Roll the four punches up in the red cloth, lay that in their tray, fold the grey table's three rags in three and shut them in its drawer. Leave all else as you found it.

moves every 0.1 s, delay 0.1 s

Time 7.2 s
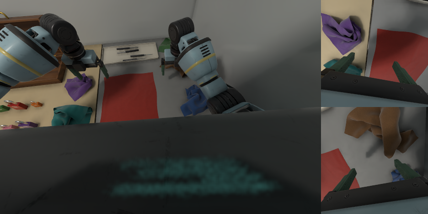C563 R518620360500600501600500508110e555591296 L423611343501600500600499509110e381562278 E496564

hold
E490494
E465479
E432458
E401440
E385430
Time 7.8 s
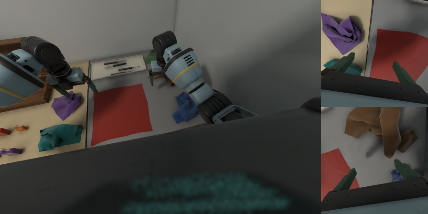C557 R497622359500600501597500525110e544593303 L406613327501600500597499525110e376564256 E486558

E388432
E411446
E445467
hold
hold
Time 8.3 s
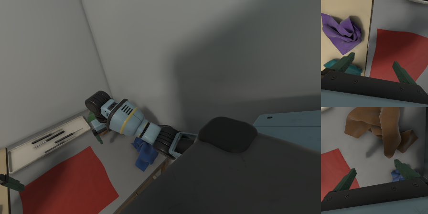C541 R438628339499600501574500567110e506598311 L372619269501600500574499568110e379570191 E458541

hold
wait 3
E502499
E517498
E543497
E576494
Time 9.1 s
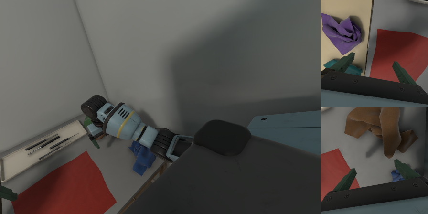C540 R438628339499600501574500567110e506599311 L372619268501600500573499568110e379570191 E458540

E607492
E632490
E648489
E654488
E648488
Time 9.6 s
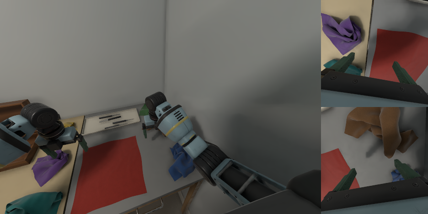C538 R505629355500600501598500518110e548600295 L412620329501600500598499519110e377571259 E490538

E632490
E606492
E573495
hold
hold
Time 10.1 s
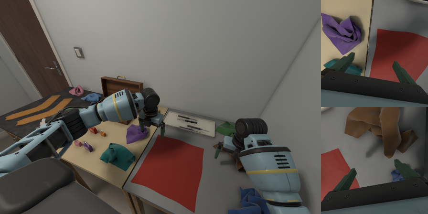C535 R583630323501600501588500453110e580601250 L494621361501600500589499454110e423572328 E528535

hold
hold
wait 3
B500501500
B500505500
B501510500
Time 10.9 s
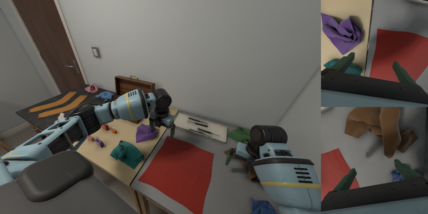C534 R589630318501600501585500448110e581601245 L502621361501600500586499449110e430572333 E532534

B501516500
B501522500
B501526500
B502530500
B502533500
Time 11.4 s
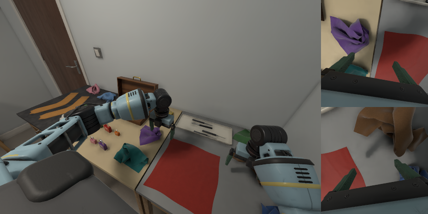C534 R589630318500600501585500448110e581601245 L502621361500600500586499449110e430572333 E532534

B502535501
B501536501
B502536500
B502535500
B502534500
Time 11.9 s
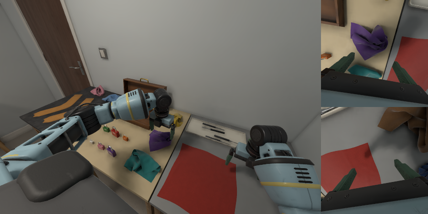C534 R589630318501600501585500448110e581601245 L502621361501600500586499449110e430572333 E532534

B501532500
B501528500
B501523500
B501518500
B501513500
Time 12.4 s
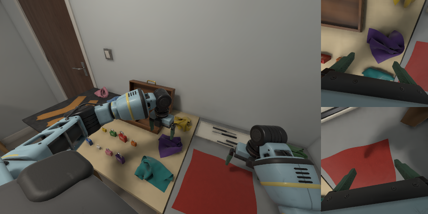C534 R589630318501600501585500448110e581601245 L502621361501600499586499449110e430572333 E532534

B501508500
hold
hold
hold
hold
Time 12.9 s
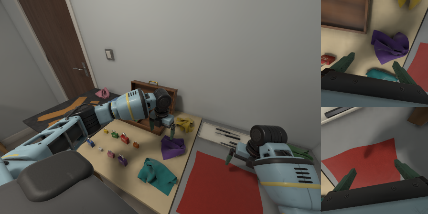C534 R589630318501600501585500448110e581601245 L502621361501600499586499449110e430572333 E532534

hold
R500500501500499500460
R500500501500497500460
R500499502500493500460
R500499504500489500460
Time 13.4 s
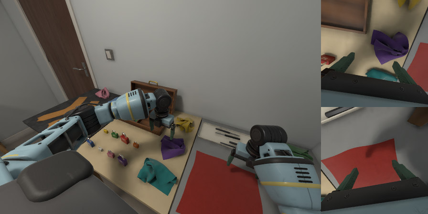C534 R589630318501600501586500450090e581601245 L502621361501600500586499449110e430572333 E532534

R501499505500487500464
R501499505500485500500
R501499505500484500500
R501499505500485500500
R501498505500485500500
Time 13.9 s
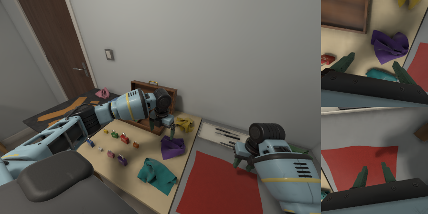C534 R589630321501600501596500473040e583598247 L502621361501600500586499449110e430572333 E532534

R501498505500484500500
R500499505500484500500
R500499506500485500500
R500499506500485500500
R500499506500484501500
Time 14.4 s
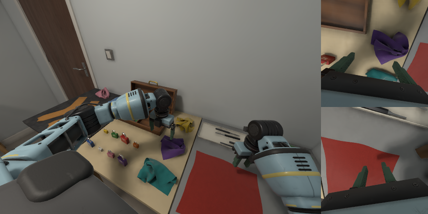C534 R589629324501600501600499501040e584594249 L502621361501600500586499449110e430572333 E532534

R501498505500484500500
R501498505500485500500
R500499505500485500500
R500499506500484500500
R500499506500484500500
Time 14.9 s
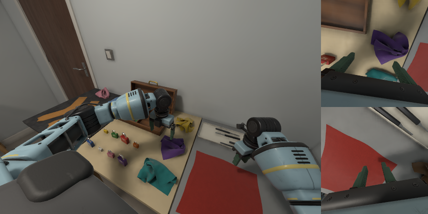C534 R589628327500600500595500530040e585590251 L502621361501600500586499449110e430572333 E532534

R501499505500485500500
R501499505500485500500
R501499505500484500500
R501498506500485501500
R500498506500485500500
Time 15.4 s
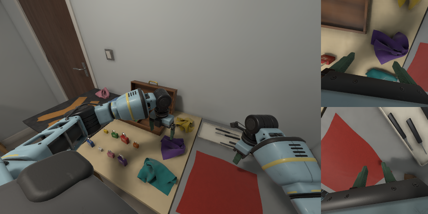C534 R590628329500600500582500557040e585586253 L502621361501600500586499449110e430572333 E532534

R500499505500484500500
R500499505500484500500
R501499506500485500500
R501499505500485500500
R501499505500486500500
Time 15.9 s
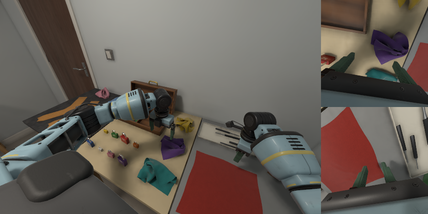C534 R590627333500600500563500578040e584581256 L502621361501600500586499449110e430572333 E532534

R500499504500488500500
R500499503501492500500
R500499502500496500500
R500500500500498500500
hold
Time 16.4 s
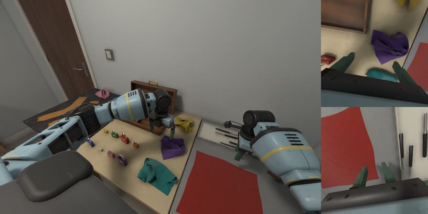C534 R590627334500600500547500588040e583579258 L502621361501600500586499449110e430572333 E532534

hold
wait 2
R501500500
R502500499 B500500501
R503500498500501500500 B500500503
R503501497 B500500504
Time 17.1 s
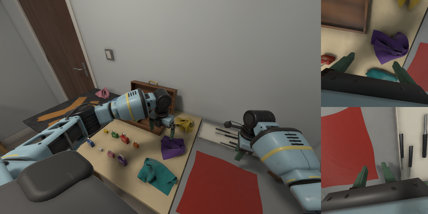C534 R590626334500600500546500589040e584579257 L502621361501600500586499449110e430572333 E532534

R504500497500501500500 B500500505
R505500496500501500500 B500500505
R505500495500501500500 B500500506
R506500494500502500500 B500500508
R507500494 B500500509
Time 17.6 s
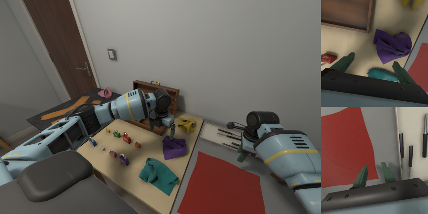C534 R593627332500600500548500588040e586581256 L502621361501600500586499449110e430572333 E532534

R508500493500502500500 B500500510
R509500492500502501500 B500500510
R509500492500502500500 B500500511
R510500491500503500500 B500500512
R510500490500503500500 B500500514
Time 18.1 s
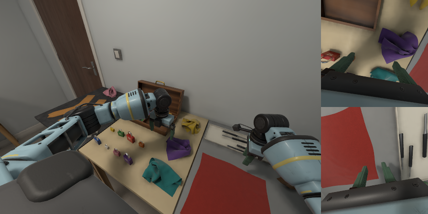C534 R597626328500600500551500586040e590583252 L502621361501600500586499449110e430572333 E532534

R512500489499503500500 B500500515
R512500489499503500500 B500500515
R513500488500503500500 B500500516
R512501487500503500500 B500500517
R513501485500503500500 B500500518
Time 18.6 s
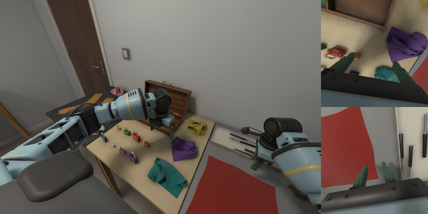C534 R603626323500600500556500583040e595586247 L502621361501600500586499449110e430572333 E532534

R513500485500504500500 B500500518
R514500485500504500500 B500500519
R514500484500504500500 B500500519
R514500483500504500500 B500500520
R515500482500504500500 B500500521
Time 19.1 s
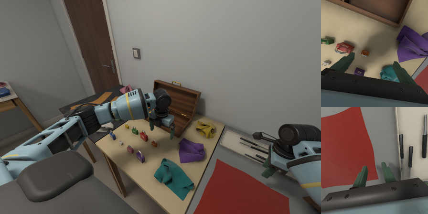C534 R611626314500600500562500579040e600590240 L502621361501600500586499449110e430572333 E532534

R515500482500504500500 B500500522
R515501481500504500500 B500500522
R515500480500504500500 B500500522
R515500479499505501500 B500500523
R514500479499505501500 B500500524
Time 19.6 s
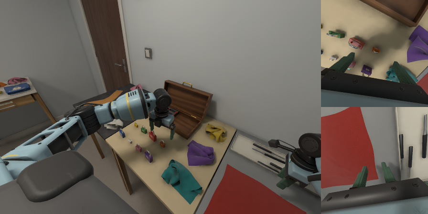C534 R619627304500600501568499574040e606593231 L502621361501600500586499449110e430572333 E532534

R514500479500505500500 B500500524
R514500478500505500500 B500500524
R514500477500505500500 B500500525
R514500477500505500500 B500500525
R513500476500504500500 B500500525
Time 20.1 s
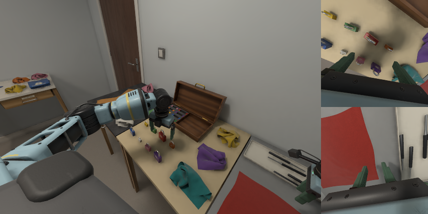C534 R626626292500600500574500567040e610596221 L502621361501600500586499449110e430572333 E532534

R513500476500505500500e510501477 B500500525
R513501475500505500500 B500500525
R513500475499505500500 B500500525
R512500475499505500500 B500500526
R511500475500505500500 B500500526
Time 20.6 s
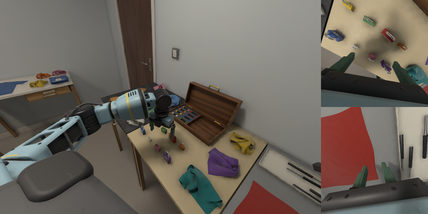C534 R633626279500600500580500560040e615597209 L502621361501600500586499449110e430572333 E532534

R510500474500505500500 B500500525
R510500474500505500500 B500500525
R510500474500505500500 B500500525
R510500475500505500500 B500500525
R509500474500505500500 B500500525
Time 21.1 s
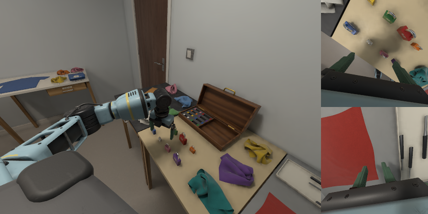C534 R639626265500600500585500552040e617597196 L502621361501600500586499449110e430572333 E532534

R508500474500505500500 B500500525
R507500474500505501500 B500500525
R507500475499505500500 B500500524
R507500476499504500500 B500500523
R506500476500504500500 B500500523
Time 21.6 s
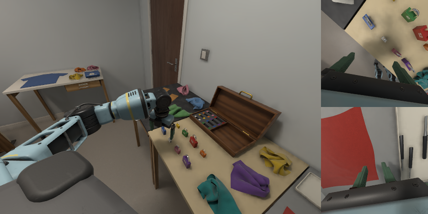C534 R643626252500600500590500544040e618596183 L502621361501600500586499449110e430572333 E532534

R505500476500505500500 B500500523
R505501476500505500500 B500500523
R505500477500504500500 B500500522
R504500477500504500500 B500500521
R503500477500504500500 B500500520
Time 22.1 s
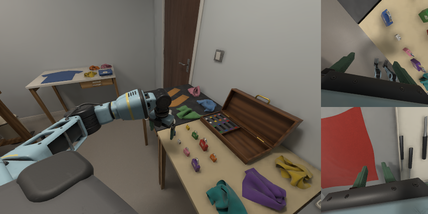C534 R646626239500600500593500536040e618594171 L502621361501600500586499449110e430572333 E532534

R503500478500504500500 B500500520
R503500479500504501500 B500500520
R503500480500504500500 B500500519
R502500481500503500500 B500500518
R501500482500503500500 B500500517
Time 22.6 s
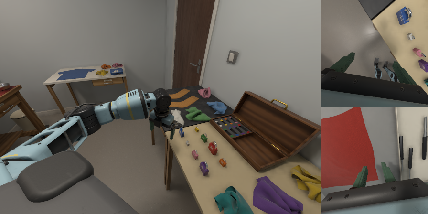C534 R648626227500600501596500529040e615592160 L502621361501600500586499449110e430572333 E532534

R501500482499503500500 B500500516
R501500483499503500500 B500500515
R501500484500503500500 B500500515
R500500485500503500500 B500500514
R500500486500503500500 B500500513
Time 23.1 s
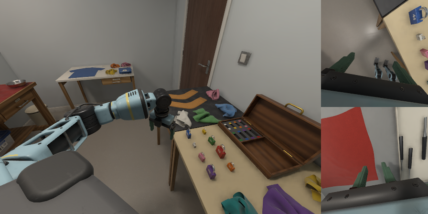C534 R649626218500600500597500524040e612591152 L502621361501600500586499449110e430572333 E532534

R500500487 B500500512
R500500488500502500500 B500500511
R500500489 B500500510
R500500490500502500500 B500500509
R500500492 B500500508
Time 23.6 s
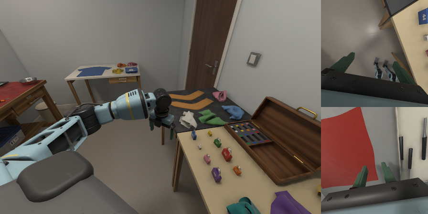C534 R649626211500600500598500520040e609592147 L502621361501600500586499449110e430572333 E532534

R500501493499502500500 B500500507
R500500493 B500500506
R500500494500501500500 B500500505
R500500496 B500500504
R500500497 B500500503
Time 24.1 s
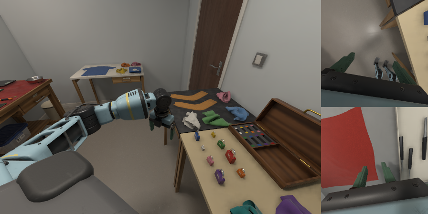C534 R648626207500600500599500517040e607592145 L502621361501600500586499449110e430572333 E532534

B500500502
R500500499
hold
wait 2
E491500
E470500
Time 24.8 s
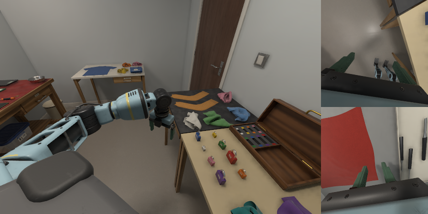C534 R648626206500600500599500517040e606592145 L502621361501600500586499449110e430572333 E532534

E441500
E409500
E381500
E358500
E344500
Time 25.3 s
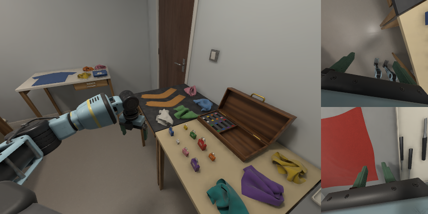C534 R647626256500600500588500548040e628592184 L459621354501600500598499479110e399572304 E513534

E339499
E344499
E358500
E380500
E408500
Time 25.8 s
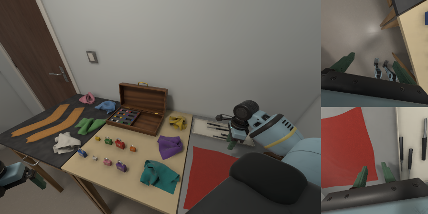C534 R578626356500600500523500597040e618593293 L378621282501600500581499558110e375572205 E465534

E442500
hold
hold
hold
hold
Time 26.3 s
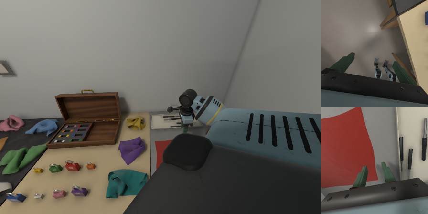C534 R532626374500600500490500600040e591592327 L367621240501600501558499582110e390572166 E446534

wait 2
R501501504500500500486
R501502509e502490506
R503503519500501500500e505477512
R505505528e503470517
R505507536500502500500e496475518
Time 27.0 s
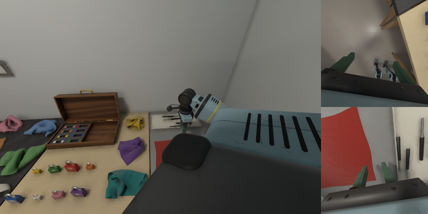C534 R532627378500600500491500600036e591588330 L367621240501600501558499582110e390572165 E446534

R505508538500502500500e490483517
R505506538500502501500
R505506534
R504504523501501500500
R502502513
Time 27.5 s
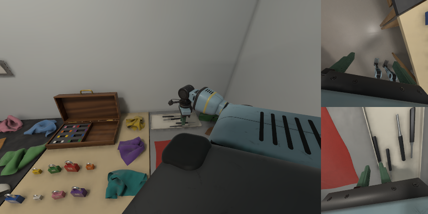C534 R535631397500600499494501600026e586578339 L367621240500600501558499582110e390572165 E446534

hold
R500500501
hold
hold
R500501502
R501502504
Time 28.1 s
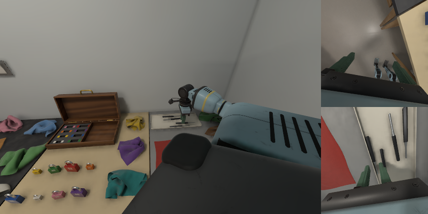C534 R536631401500600500494500600026e584578341 L367621240500600501558499582110e390572165 E446534

R502505509
R504508514
R505510516
R504513515500499500500
R503516511
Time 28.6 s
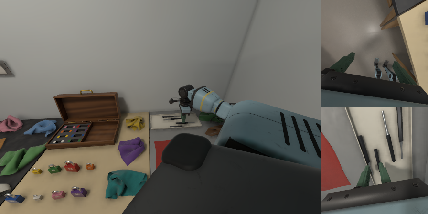C534 R537634406500600500494500600026e581579342 L367621240500600501558499582110e390572165 E446534

R502516506
R501511502
R500507501
hold
hold
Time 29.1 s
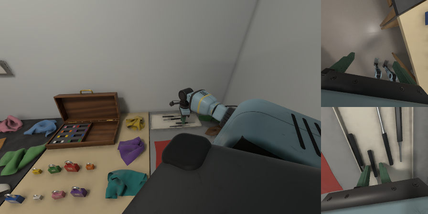C534 R538641410500600500493500600026e577582343 L367621240500600501558499582110e390572165 E446534

hold
R500501500
R500502500
R500503500
R500503500
R500504500
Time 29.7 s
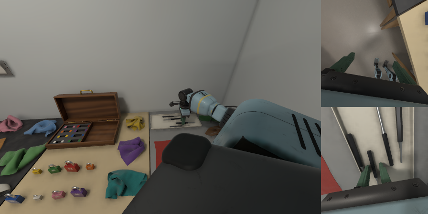C534 R538642410500600500493500600026e577582343 L367621240501600501558499582110e390572165 E446534

R500504500
R500503500
R500503500
R500504500
R500500500
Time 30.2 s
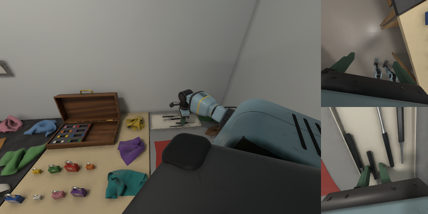C534 R538643410500600500493500600026e576583343 L367621240500600501558499582110e390572165 E446534

hold
hold
hold
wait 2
R500499500
hold
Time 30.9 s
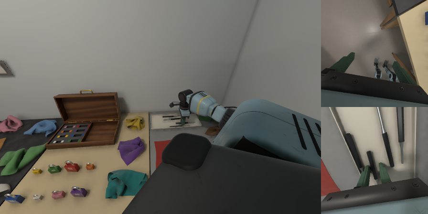C534 R538643410500600500493500600026e576583343 L367621240501600501558499582110e390572165 E446534

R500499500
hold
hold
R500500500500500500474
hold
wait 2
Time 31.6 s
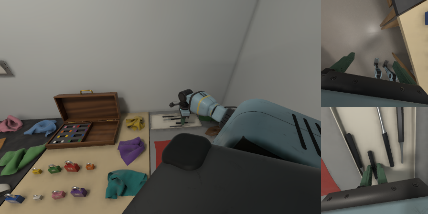C534 R538643410500600500493500600012e576583343 L367621240500600501558499582110e390572165 E446534

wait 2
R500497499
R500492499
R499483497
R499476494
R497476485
